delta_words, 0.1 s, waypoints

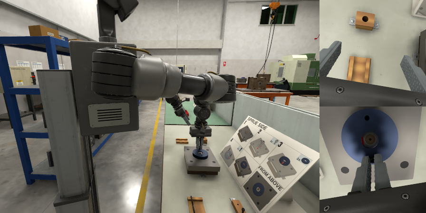R 228 418 756, 0 100 0, -100 0 -7, 8. L 206 342 988, 57 82 -8, -13 -1 -99, 98. Base. Camera 515, 0 23 97, 100 0 0

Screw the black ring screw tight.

R up 1 cw 34 close 8 L near 1 B500500500
